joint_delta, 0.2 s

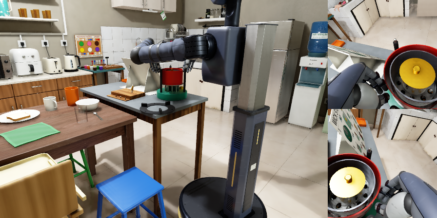R joints 75 44 -71 119 -127 91 -77, 528 -127 1010, 2 33 -94, 88 -46 -14, 6, tips 15 37 124, 21 57 125, 4 58 125, -12 58 122, -28 60 109. L joints 79 25 -70 75 83 -69 20, 623 35 1010, -28 -18 -94, -83 54 14, 3, tips 15 -38 124, 20 -56 125, 4 -57 125, -12 -59 122, -27 -60 109. Torso joints 700. Base. Camera -681 945 1248, 77 -56 -32, -59 -81 0

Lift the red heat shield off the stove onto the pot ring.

R514493508498513511499501t500500500i500501500m500500500r500501500l500500500 L513498500505508492508503t500502501i500498501m500499500r500500500 B500500500
